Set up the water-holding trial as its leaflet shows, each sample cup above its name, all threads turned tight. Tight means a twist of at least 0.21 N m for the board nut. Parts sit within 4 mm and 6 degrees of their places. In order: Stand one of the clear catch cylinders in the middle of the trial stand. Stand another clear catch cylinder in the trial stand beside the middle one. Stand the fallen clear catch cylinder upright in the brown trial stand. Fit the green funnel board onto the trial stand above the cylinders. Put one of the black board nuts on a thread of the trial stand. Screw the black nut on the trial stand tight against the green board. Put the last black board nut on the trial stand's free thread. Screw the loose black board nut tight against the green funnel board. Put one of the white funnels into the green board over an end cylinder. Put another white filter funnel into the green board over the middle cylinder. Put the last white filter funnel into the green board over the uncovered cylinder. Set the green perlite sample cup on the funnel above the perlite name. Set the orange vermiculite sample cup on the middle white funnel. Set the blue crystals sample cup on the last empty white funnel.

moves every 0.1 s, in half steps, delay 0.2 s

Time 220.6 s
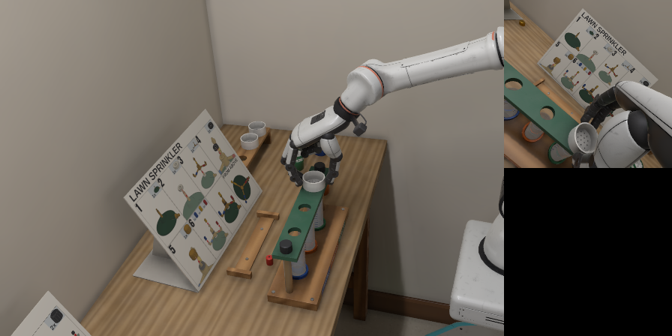C534 R516720548501600501402501519055t521528677i534604678m509605678r485561580l469559573e642628509

R497460506r500500507l501499505
R487456529500502500500r500499504l501499503
R475466557r500500503l501500502
R464482581499504499500l500500502
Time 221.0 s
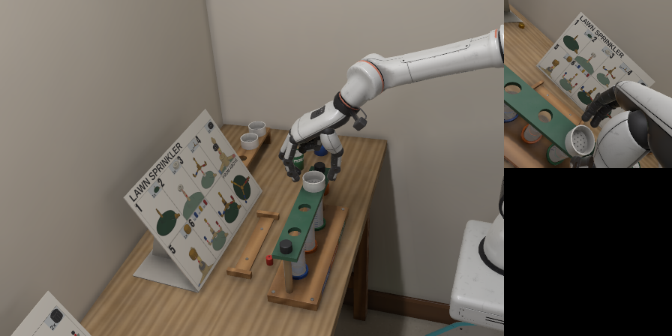C534 R516714549500600501402500519067t521522677i534611678m509611678r485559588l469557579e641628509

R457492594500506500500r500500503l500500502
R456498598501506501500r500500503l500500502
R457498597501506501500l501500502
R457498597501506501500r500499502l501500502
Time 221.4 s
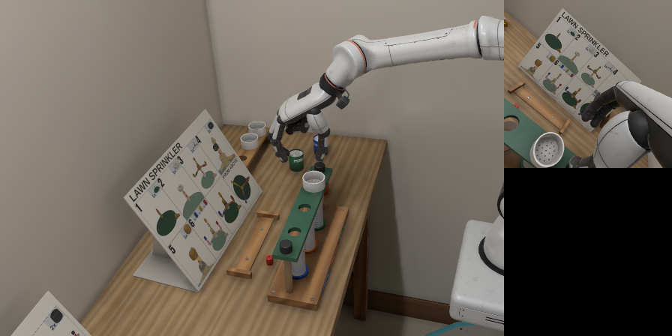C534 R507711567501600500402501522067t521522677i534611678m509611678r486558591l469556581e627628517

R456498598501506501500
R456500598503506503500r500499501l501499501
R456504595503508503500
R457508594503508503500
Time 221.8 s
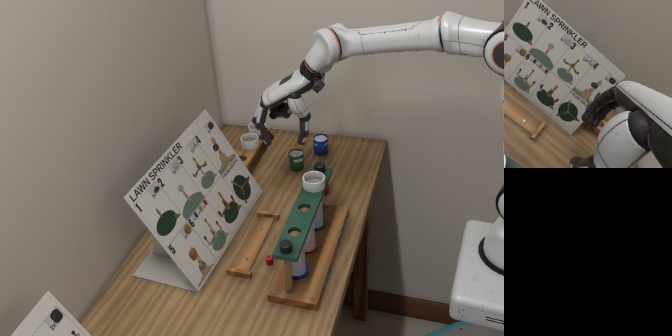C534 R498711585502600499403502525067t521522677i534611678m509611678r486558593l470556584e615631525

R456516595503506503500
R459526593503506503500
R459534593503506503500
R460542585501506504500
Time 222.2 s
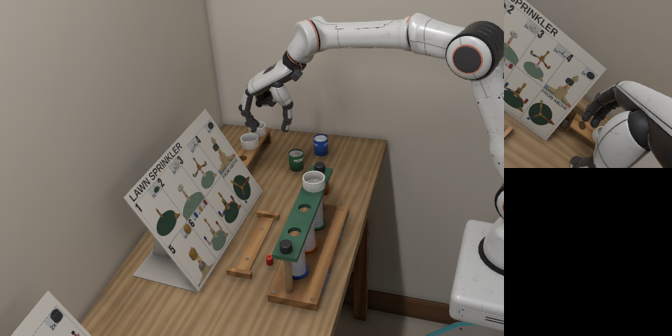C534 R486714608502600499405502530067t521522677i534611678m509611678r486557594l470555584e598641542

R462550581503506503500
R464556579503508503500
R465556573
R472548560503504503500
